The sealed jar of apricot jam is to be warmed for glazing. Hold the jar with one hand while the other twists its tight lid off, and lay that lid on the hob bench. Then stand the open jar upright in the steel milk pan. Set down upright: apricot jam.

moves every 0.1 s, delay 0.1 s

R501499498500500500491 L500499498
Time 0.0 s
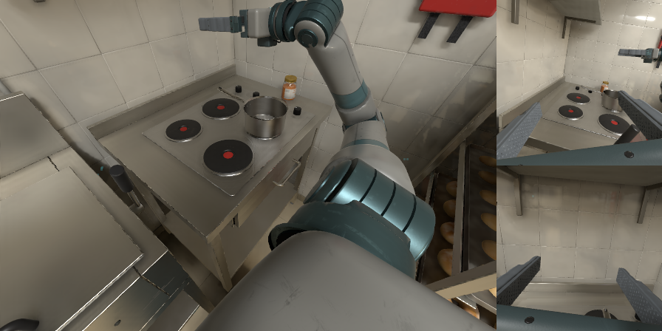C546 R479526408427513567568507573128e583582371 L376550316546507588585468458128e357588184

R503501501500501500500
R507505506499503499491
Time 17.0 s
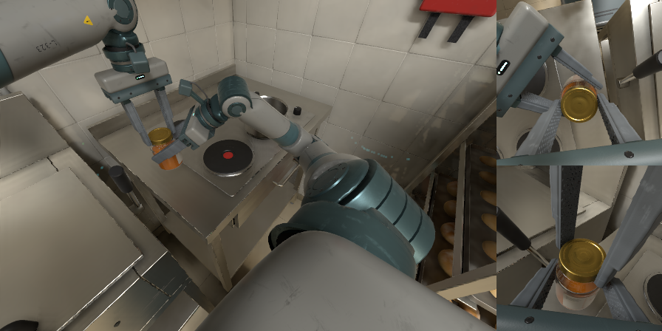C546 R435590353419559500500500600069e549607371 L439578354501600500450500414060e405522276

L500497498499435501500
L500497497499435501500
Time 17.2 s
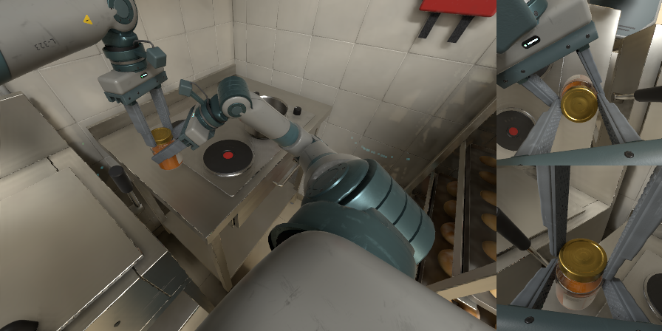C546 R435590353419559500500500600069e549607371 L439578354501600499486499401060e405521276

L500497497499435501500
L499497497499435501500
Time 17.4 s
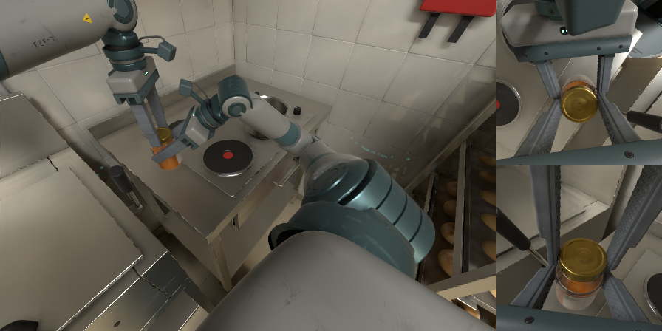C546 R435590353419559500500501600069e549607371 L439578354501600499524499403060e406520276

R501498499501500501500 L499497497499435501500e506489499
L499497497499436501500
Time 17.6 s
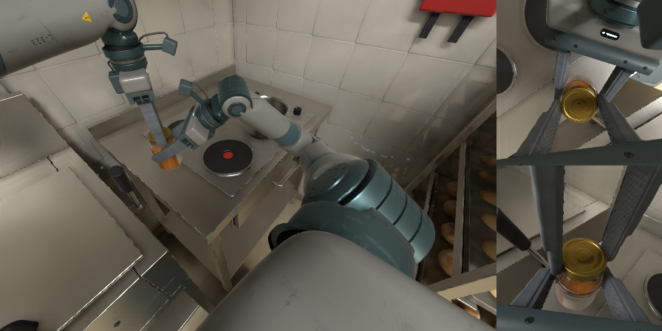C546 R435590353419559500500501600069e549607371 L439578354501600499559499420060e406518275

L500497497499436500500
L500497497499435500500
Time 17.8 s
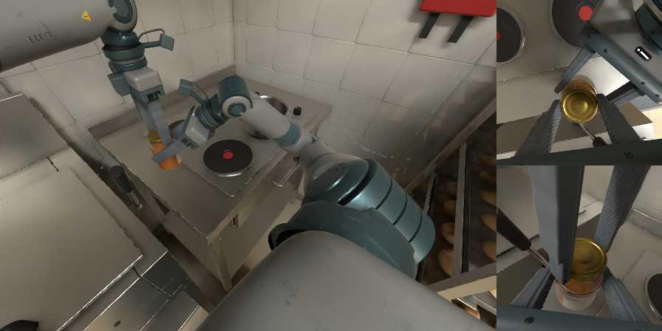C546 R435590353419559499500501600069e549607371 L439578354501600500585499448060e406516275

L500497497499435500500
L500497497499435500500
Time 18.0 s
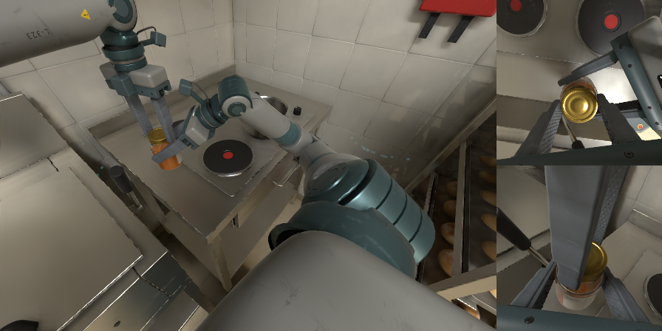C546 R435590353419559499500501600069e549607371 L439578354501600500599499484060e407514274

L500496497499435500500
L500496497499435500500
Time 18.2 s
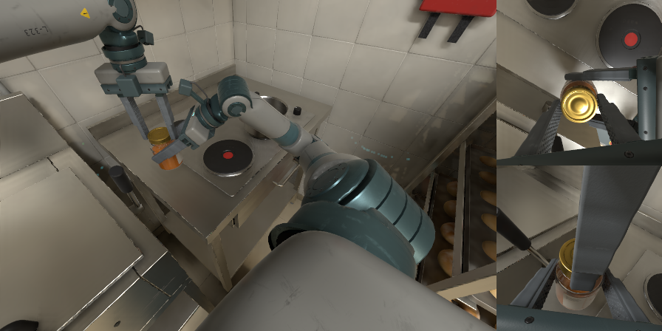C546 R435590353419559499500501600069e549607371 L439578354501600500598499522060e408512274

L500496497499435500500
L500496497499435499500
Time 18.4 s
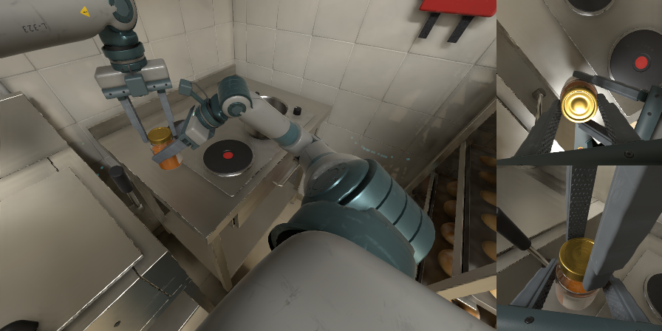C546 R435590353419559500500500600069e549607371 L439578354500600500582500557060e409510273

L500496497499435499500
L500496497499435499500e511487499
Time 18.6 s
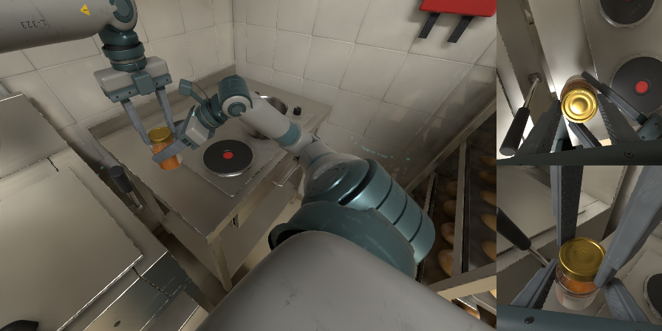C546 R435590353419559500500500600069e549607371 L439578354500600500562500578060e409509273

L500496498499436500500e513486499
L500496498499436500500e514486499
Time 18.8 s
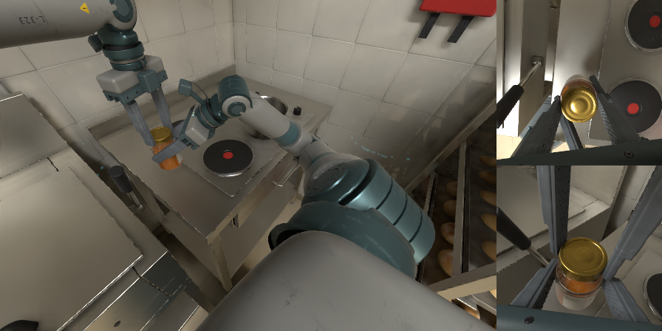C546 R435590353419559500500500600069e549606371 L439578354501600500518500598060e412505272

L500496498500437500500
L499496497500445500500
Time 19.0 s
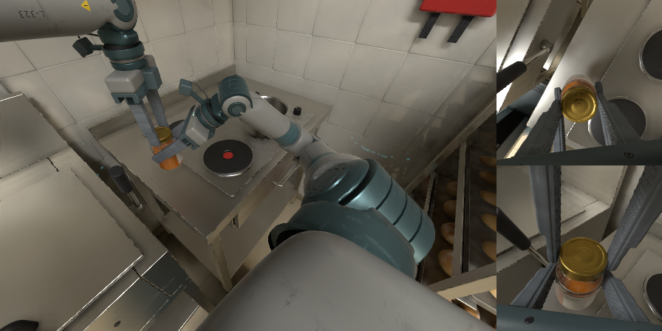C546 R435590354419559500500500600069e549607371 L439578354500600500481500598060e414502272

L500497497500456500500
R501498498500500500500 L500498498500473500500
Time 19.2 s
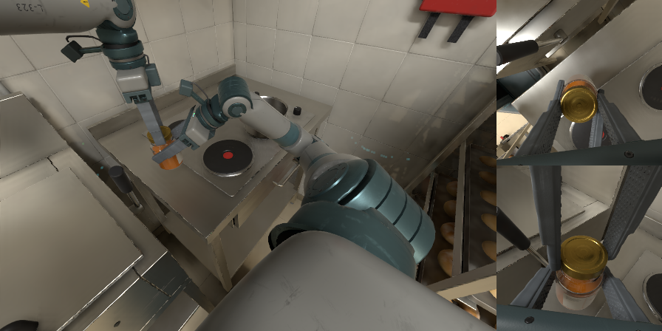C546 R435590354419559500500500600069e550607371 L439577354500600500450500587060e415500271

L500499498500487500500
L500499498
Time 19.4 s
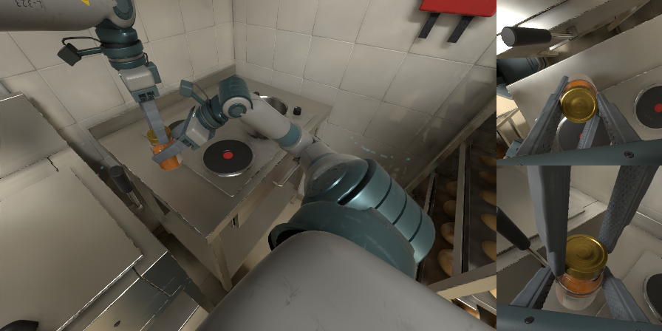C546 R435590354419559500500500600069e550607371 L439577354500600500439500579060e415499271

hold
hold
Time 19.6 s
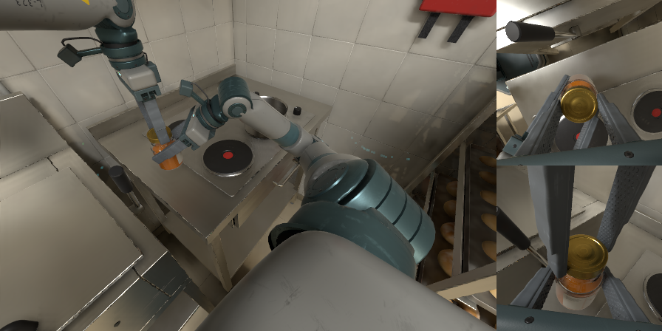C546 R435591354419559500500500600069e550607371 L439577354501600500436500577060e416499271

L500495498
L500491498
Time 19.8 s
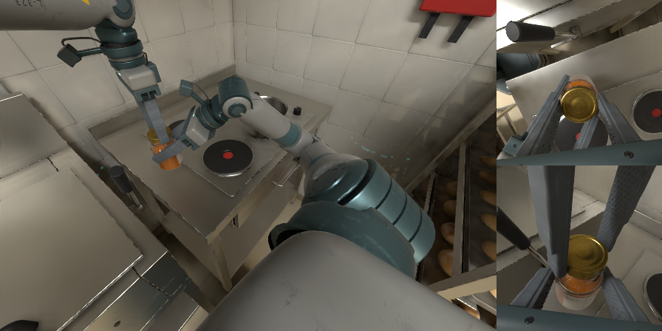C546 R435590354419559500500500600069e550607371 L439577354501600500436500577060e416499271

R502497500 L500486498
R504497502500501500500 L500483498
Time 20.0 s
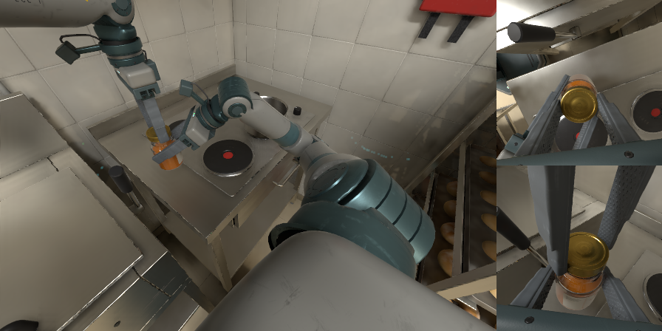C546 R435590354419559500500500600069e550607371 L439575354501600500436500577060e416498271

R512497510500504500500 L501483498
R520496520500507500500e526495497 L500486498
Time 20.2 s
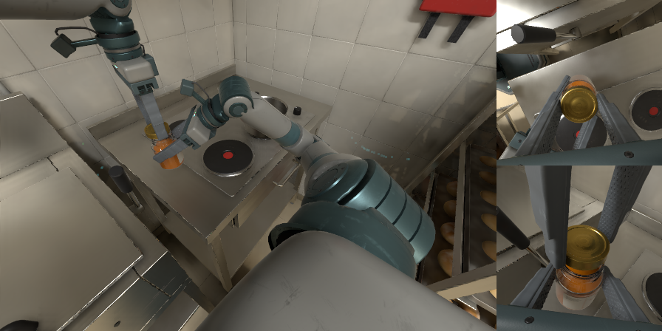C546 R436590355419559501501500600069e552606371 L439572354500600500436500577060e417497271

R532494532501511501500e539492493 L501491498
R540491540501514500500e546489492 L501496498
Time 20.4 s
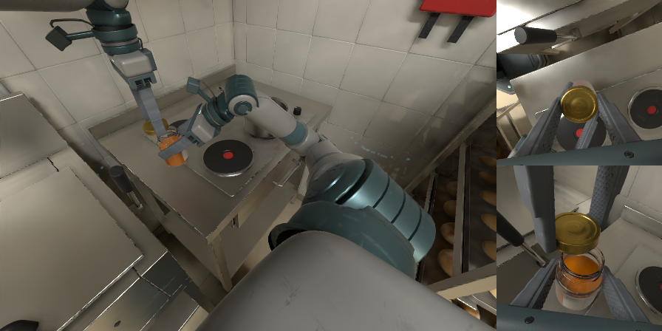C546 R441590360419559505507500600069e558605370 L439570354500600500436500577060e417497270

R545485546501517500500e547484492 L502503497
R547479548500518500500e542482493 L503510496
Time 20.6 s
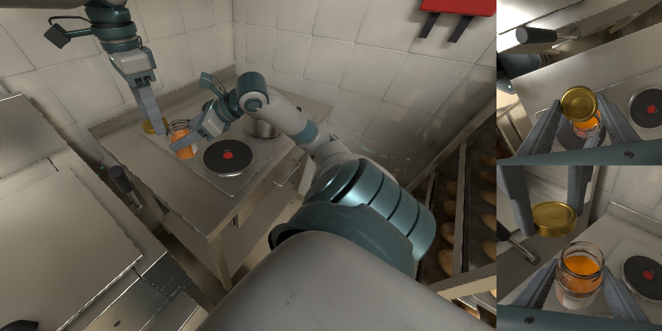C546 R448588368420559513516500599069e566603368 L439570353500600500436500577060e417497270

R547473548500518500500e534481495 L506523493
R546470548500519500500e528483496 L508535492
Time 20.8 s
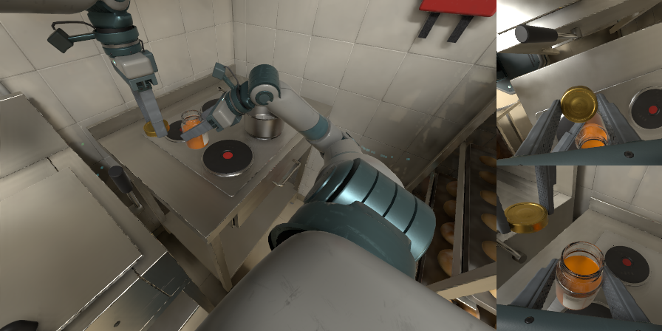C546 R456584377422559521527500596069e573599367 L439573353500600500436500577060e416497270

R546470548501519500500e522486496 L511545490
R548473549501520500500e518490495 L513552488
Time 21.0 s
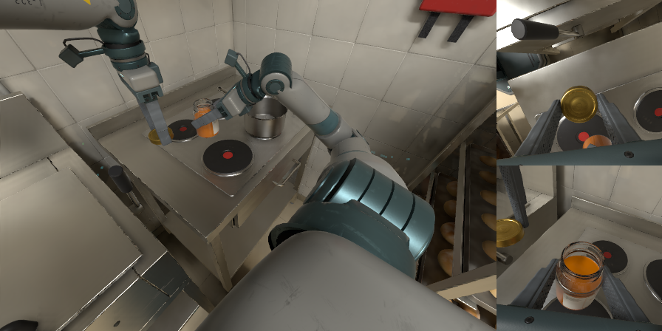C546 R464579385425559530537500593069e577597367 L441581352500600500436500577060e415499271

R549480550500520500500e515498493 L515555487
R551486551500520500500e512504490 L515556487
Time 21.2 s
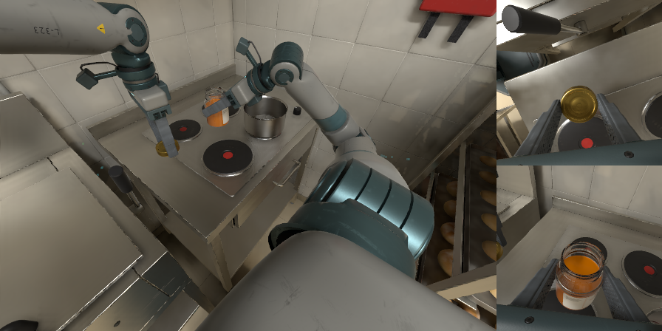C546 R472576394429558538548500588069e580596365 L444591350500600500436500577060e414502272

R552493552500520500500e510510488 L515556488
R553498552501520499500e508511488 L514556488
